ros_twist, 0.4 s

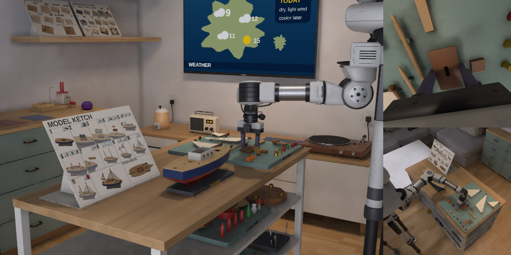R 732 -191 34, 0 0 -100, -100 -2 0, 56. Base. Camera -153 1639 521, 54 -82 -19, -84 -55 0

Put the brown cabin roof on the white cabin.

twist: {linear: {x: -0.004, y: 0.057, z: 0.120}, angular: {x: 0.00, y: 0.00, z: 0.00}}
gripper: {position: 0.046}
cmd_vel: {linear: {x: 0.000, y: 0.000}, angular: {z: 0.000}}
